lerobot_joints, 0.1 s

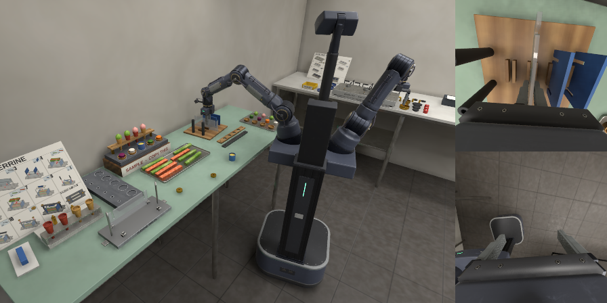R joints 7 5 -11 88 -18 81 -16, 387 -405 315, 0 0 -100, 0 -100 0, 110. L joints 89 37 18 68 -19 58 13, 163 732 63, 0 0 -100, 99 -15 0, 10. Torso joints 580. Base. Camera -1504 11 888, 82 28 -50, 34 -94 3
{"right_j1.pos": 6.7, "right_j2.pos": 5.1, "right_j3.pos": -11.5, "right_j4.pos": 87.8, "right_j5.pos": -18.2, "right_j6.pos": 81.2, "right_j7.pos": -16.2, "right_grip.pos": 100, "left_j1.pos": 88.8, "left_j2.pos": 37.4, "left_j3.pos": 18.4, "left_j4.pos": 67.6, "left_j5.pos": -18.5, "left_j6.pos": 58.0, "left_j7.pos": 12.6, "left_grip.pos": 9, "t1.pos": 580.5, "forward.pos": 0.0, "left.pos": 0.0, "turn_left.pos": 0.0}

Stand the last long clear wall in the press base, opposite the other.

{"right_j1.pos": 6.7, "right_j2.pos": 5.1, "right_j3.pos": -11.5, "right_j4.pos": 87.8, "right_j5.pos": -18.2, "right_j6.pos": 81.2, "right_j7.pos": -16.2, "right_grip.pos": 100, "left_j1.pos": 88.8, "left_j2.pos": 37.4, "left_j3.pos": 18.4, "left_j4.pos": 67.6, "left_j5.pos": -18.5, "left_j6.pos": 58.0, "left_j7.pos": 12.6, "left_grip.pos": 0, "t1.pos": 580.5, "forward.pos": 0.0, "left.pos": 0.0, "turn_left.pos": 0.0}
